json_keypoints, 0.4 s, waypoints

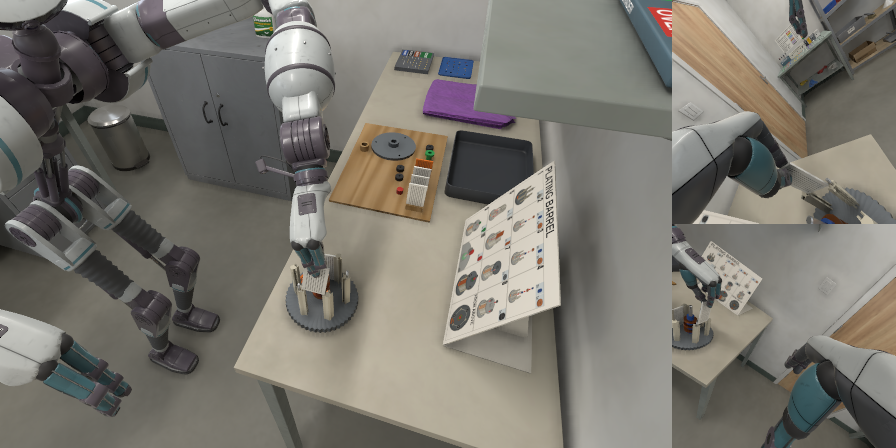R 515 -496 340, 0 0 -100, 100 0 0, 119, tips 21 -14 152, 30 130 154, 6 130 155. L 741 -151 217, 19 -12 -97, -29 94 -18, 0, tips 21 -49 153, 25 -66 155, 9 -56 78. Base. Camera 915 -585 844, -20 65 -73, 96 27 -2
{"right": {"points": [515.1, -496.5, 459.7, 445.6, -496.4, 339.7, 584.6, -496.4, 339.7], "thumb": [21.3, -13.6, 151.9], "index": [30.0, 129.6, 153.6], "middle": [5.7, 130.3, 154.5]}, "left": {"points": [718.2, -136.5, 333.7, 738.6, -141.9, 215.1, 744.3, -160.7, 218.6], "thumb": [21.1, -48.9, 152.7], "index": [24.8, -65.8, 155.1], "middle": [8.5, -56.2, 78.3]}, "base": [0.0, 0.0, 0.000]}

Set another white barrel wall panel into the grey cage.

{"right": {"points": [515.5, -496.3, 459.4, 446.0, -496.3, 339.4, 585.0, -496.3, 339.3], "index": [30.0, 129.5, 153.6], "middle": [5.7, 130.2, 154.5]}, "left": {"points": [716.7, -136.0, 325.8, 739.3, -141.4, 207.6, 745.0, -160.2, 211.3], "thumb": [27.8, -81.6, 138.2], "index": [32.0, -32.2, 137.7], "middle": [8.6, -55.2, 79.2]}, "base": [1.0, 0.9, 0.000]}
